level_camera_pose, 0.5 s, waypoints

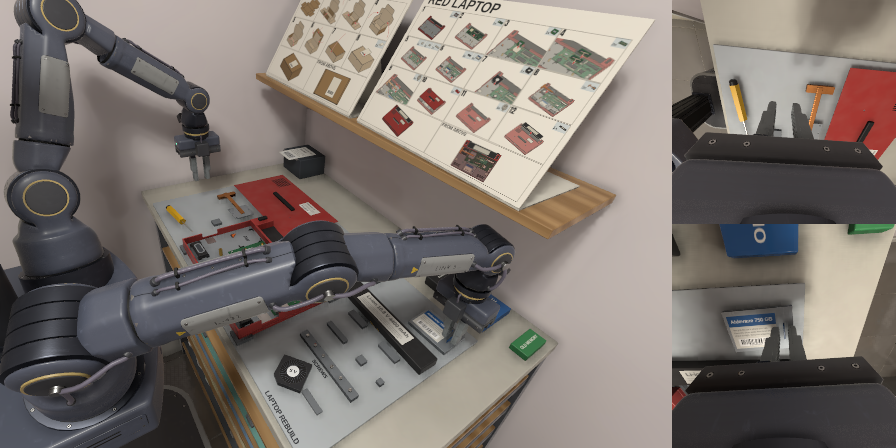R 298 586 505, 0 100 0, 62 0 -79, 12. L -345 516 975, 0 100 0, 81 0 59, 22. Base. Camera 620, 5 55 83, 100 -10 0
R574647376500600500562500421012 L414629494500600500581500559022 B500500500

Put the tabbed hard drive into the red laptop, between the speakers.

R574648376501600500562499421000
